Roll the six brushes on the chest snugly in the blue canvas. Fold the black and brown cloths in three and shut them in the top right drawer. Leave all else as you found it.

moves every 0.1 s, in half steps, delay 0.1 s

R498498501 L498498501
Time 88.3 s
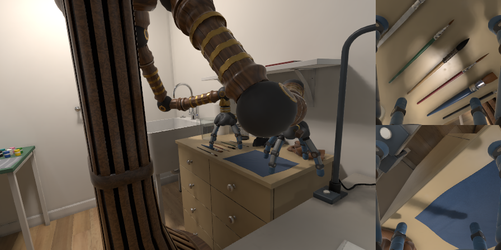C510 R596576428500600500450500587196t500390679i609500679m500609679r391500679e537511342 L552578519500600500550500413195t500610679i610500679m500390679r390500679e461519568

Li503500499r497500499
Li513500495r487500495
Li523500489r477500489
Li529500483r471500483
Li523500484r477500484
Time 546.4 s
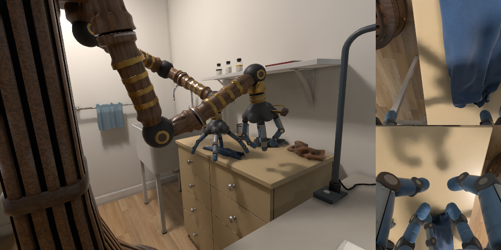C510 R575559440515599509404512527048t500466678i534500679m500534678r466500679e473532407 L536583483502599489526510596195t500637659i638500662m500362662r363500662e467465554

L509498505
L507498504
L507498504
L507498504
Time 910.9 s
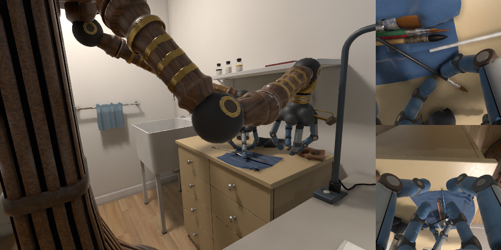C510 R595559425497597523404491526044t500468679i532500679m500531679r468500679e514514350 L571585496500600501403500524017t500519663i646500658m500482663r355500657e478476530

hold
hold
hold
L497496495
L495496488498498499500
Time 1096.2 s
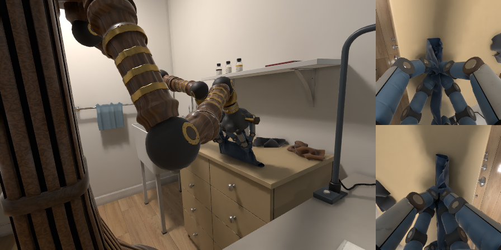C510 R560563449537590521409530530000t500490683i513503685m500509683r487498684e491525342 L540564483537590521520470593006t500514677i514500677m501487677r487500677e459478553

hold
hold
hold
hold
hold
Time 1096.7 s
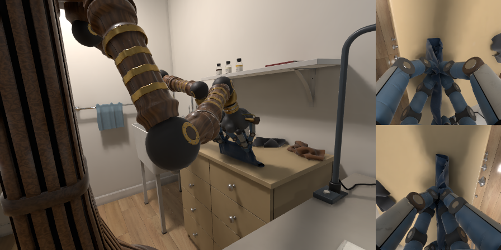C510 R560563449537590521409530530000t500490683i513503685m500509683r487498684e491525342 L540564483537590521520470593006t500514677i514500677m501487677r487500677e459478553

hold
hold
hold
hold
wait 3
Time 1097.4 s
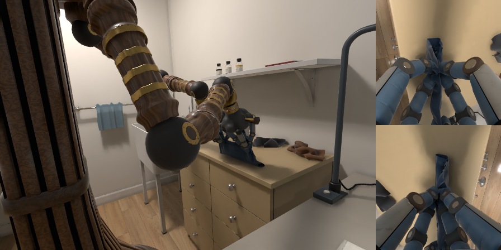C510 R560563449537590521409530530000t500490683i513503685m500509683r487498684e491525342 L540564483537590521520470593006t500514677i514500677m501487677r487500677e459478553

hold
hold
hold
hold
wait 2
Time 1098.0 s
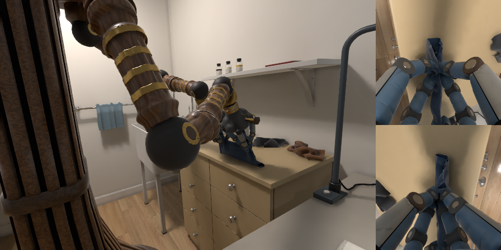C510 R560563449537590521409530530000t500490683i513503685m500509683r487498684e491525342 L540564483537590521520470593006t500514677i514500677m501487677r487500677e459478553

hold
hold
hold
hold
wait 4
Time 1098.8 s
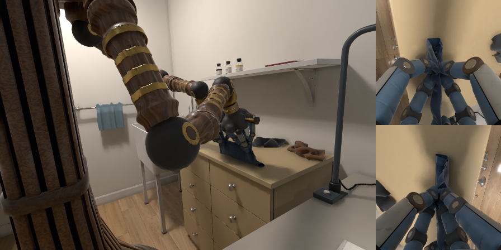C510 R560563449537590521409530530000t500490683i513503685m500509683r487498684e491525342 L540564483537590521520470593006t500514677i514500677m501487677r487500677e459478553

hold
hold
hold
hold
hold
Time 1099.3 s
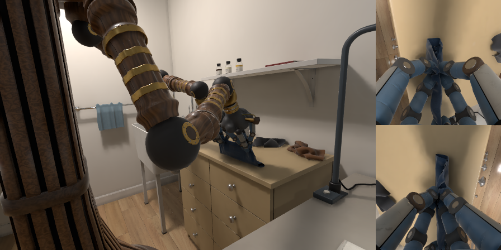C510 R560563449537590521409530530000t500490683i513503685m500509683r487498684e491525342 L540564483537590521520470593006t500514677i514500677m501487677r487500677e459478553

hold
hold
hold
hold
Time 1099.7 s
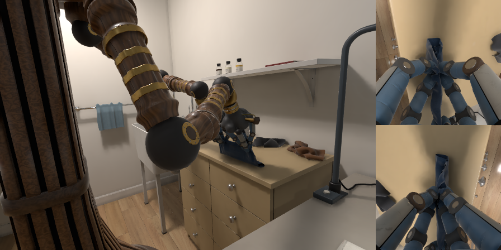C510 R560563449537590521409530530000t500490683i513503685m500509683r487498684e491525342 L540564483537590521520470593006t500514677i514500677m501487677r487500677e459478553

hold
hold
hold
hold
Re490508514
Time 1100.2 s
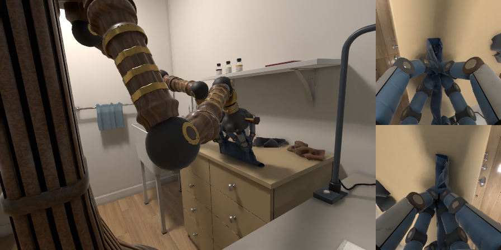C510 R560563449537590521409530530000t500490683i513503685m500509683r487498684e491525342 L540564483537590521520470593006t500514677i514500677m501487677r487500677e459478553

Re474520526
Re463524533
Re460524538
Re461522541
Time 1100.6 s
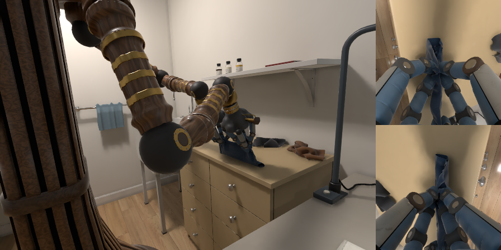C510 R560563449537591521409530530000t500490683i513503685m500509683r487498684e483529348 L540564483537590521520470593006t500514677i514500677m501487677r487500677e459478553

Re461522541
Re463520541
Re465518542
Re465516542
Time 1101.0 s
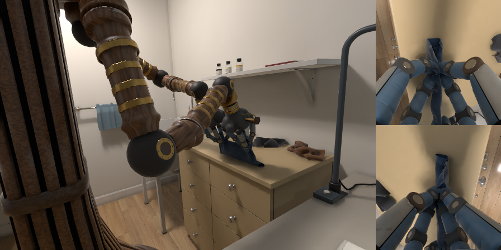C510 R560563449537590521409530530000t500490683i513503685m500509683r487498684e475533355 L540564483537590521520470593006t500514677i514500677m501487677r487500677e459478553

Re467512542
Re469510541
Re472510540
R498500499498500499500e474510538
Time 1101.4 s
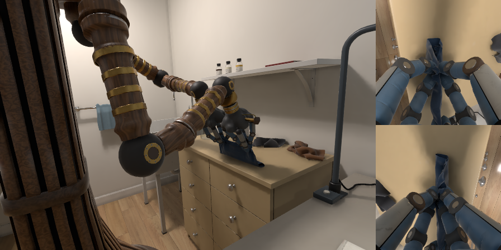C510 R560563449537590521409530530000t500490683i513503685m500509683r487498684e468536362 L540564483537590521520470593006t500514677i514500677m501487677r487500677e459478553

Re475508536
R499498502 L500498500499500502500
R502496501497500503500 L503498503497500503500
R505498504496500507500 L507498504496500507500
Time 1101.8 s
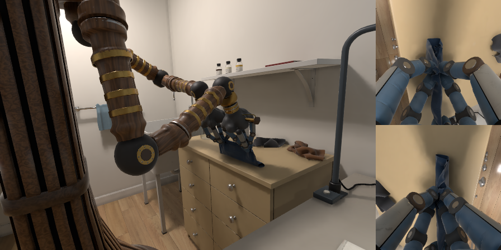C510 R561563449536591520409529529000t500490683i513503685m500509683r487498684e464537369 L541564483536591520521471593006t500514677i514500677m501487677r487500677e459478553

R508498507495500509500 L508498507495500509500
R506500508493500510500e458496650 L510498507493500510500
R508500509490502512500e473484650 L512498510492500514500
R514496508490502514500 L514496510491500516500
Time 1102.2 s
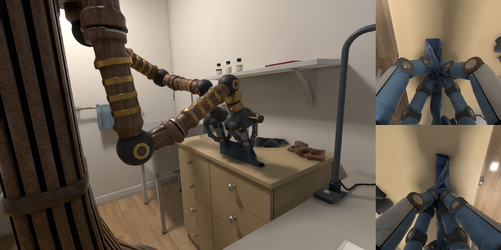C510 R563563450529594517407524528000t500490683i513503685m500509683r487498684e457536396 L543564484529594517523476595006t500514677i514500677m501487677r487500677e460476553

R518496511489500518500 L516498509491500518500i498500499m499502499
R519498512489500518500 L518500509489500518500
R522496511487502517500 L518500509488500519500
R522498511487502517500 L518498509488500519500
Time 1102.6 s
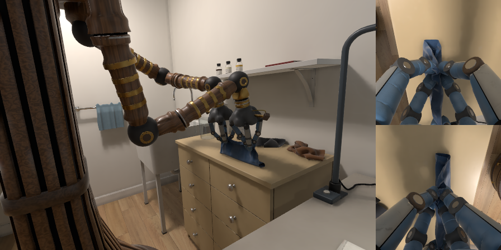C510 R566563452516598510404513527000t500490683i513503685m500509683r487498684e462529420 L546564487516598509525487596006t500514677i514500677m501487677r487500677e463475552

R520500510489500518500 L518500509489500518500e522490483
R518504509489500518500 L518506511491500518500
R519506512489500518500 L518508509491500518500
R520510510489500518500e554460551 L518512509491500518500
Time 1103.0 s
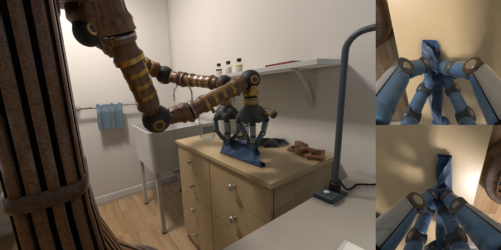C510 R571564455500600500403500526000t500490683i513503685m500509683r487498684e472521433 L550566489500600500526500597006t500514677i514500677m501487677r487500677e467473548

R518512509489500518500e552456551 L518512509489500518500
R516512511491500518500e553456540 L516512509489500517500
R514510510491500516500e554460528 L514512508491500516500
R515512506489500516500e556464521 L512514508491500516500
